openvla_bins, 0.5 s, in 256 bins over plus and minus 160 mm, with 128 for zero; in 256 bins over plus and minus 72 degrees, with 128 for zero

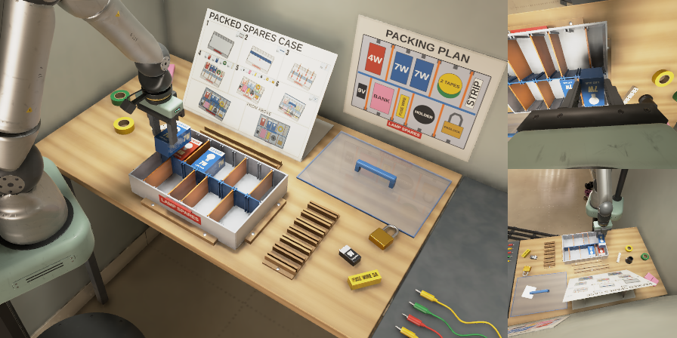R -220 -84 1338, 1 70 72, -81 -41 41, 44. Base. Camera 1016, 1 -72 -70

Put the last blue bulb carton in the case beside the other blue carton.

216 148 112 126 126 128 97 128 128 128
